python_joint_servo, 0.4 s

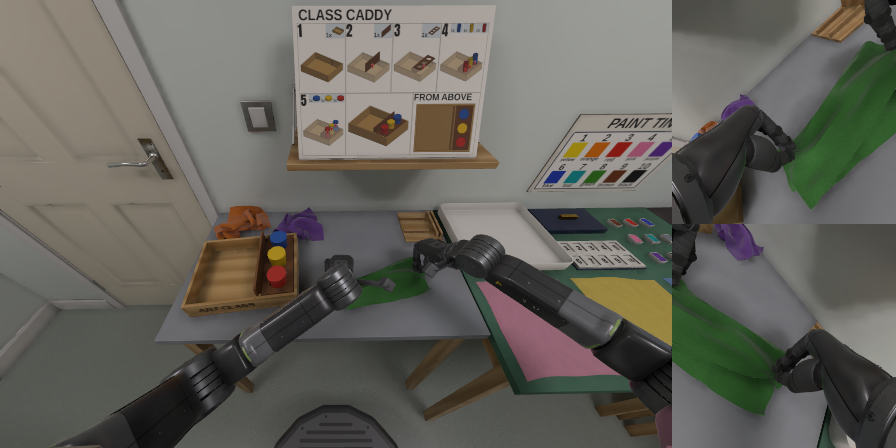R joints 38 54 -50 104 -135 51 -157, 501 -248 35, 6 2 -100, 93 36 6, 0, tips 14 39 125, 24 49 125, 6 52 126, -10 43 56, -22 42 51. L joints 31 6 -55 100 -7 -86 54, 462 -28 23, 11 0 -99, -99 4 -11, 0, tips 14 -35 125, 24 -46 124, 8 -49 127, -10 -43 56, -22 -42 51. Torso joints 297. Base. Head 0 42. Camera 94 -2 612, 72 0 -70, 0 -100 0
right.servo_j([0.660, 0.942, -0.873, 1.814, -2.358, 0.895, -2.733])
right.gripper.move(0.000)
right.move_thumb(0.014, 0.039, 0.125)
right.move_index(0.024, 0.049, 0.125)
right.move_middle(0.006, 0.052, 0.126)
right.move_ring(-0.010, 0.043, 0.056)
right.move_little(-0.022, 0.042, 0.051)
left.servo_j([0.550, 0.113, -0.968, 1.750, -0.123, -1.498, 0.945])
left.gripper.move(0.000)
left.move_thumb(0.014, -0.035, 0.125)
left.move_index(0.024, -0.046, 0.124)
left.move_middle(0.008, -0.049, 0.127)
left.move_ring(-0.010, -0.043, 0.056)
left.move_little(-0.022, -0.042, 0.051)
torso.move(0.297)
base.move(0.000, 0.000, 0.000)
head.move(-0.001, 0.732)

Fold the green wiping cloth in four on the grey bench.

right.servo_j([0.572, 0.983, -0.833, 1.923, -2.493, 0.902, -2.556])
right.move_thumb(0.016, 0.053, 0.121)
right.move_index(0.022, 0.044, 0.124)
right.move_middle(0.006, 0.047, 0.123)
right.move_little(-0.021, 0.042, 0.051)
left.move_thumb(0.016, -0.049, 0.121)
left.move_index(0.022, -0.043, 0.124)
left.move_middle(0.006, -0.041, 0.123)
left.move_ring(-0.010, -0.044, 0.055)
